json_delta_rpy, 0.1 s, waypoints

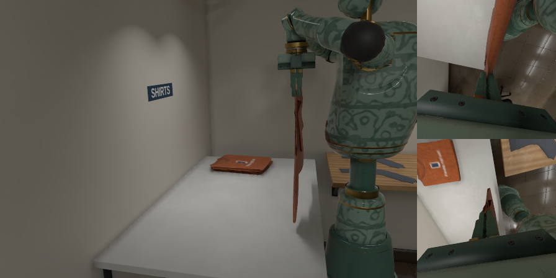R 258 -327 537, 0 0 -100, -100 0 0, 4. L 255 313 534, -1 1 -100, -100 0 1, 4. Base. Camera 227 1394 623, 28 -94 -21, -96 -28 -5

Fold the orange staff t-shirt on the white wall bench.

{"right": {"position": {"x": -2.6, "y": -0.2, "z": 0.1}, "rotation": {"roll": -0.1, "pitch": 0.2, "yaw": 0.0}, "grip": 0.01}, "left": {"position": {"x": -1.9, "y": -0.3, "z": 0.7}, "rotation": {"roll": -0.3, "pitch": 0.1, "yaw": 0.4}, "grip": 0.01}, "base": {"forward": -0.1, "left": -0.2, "turn_left": 0.0}}
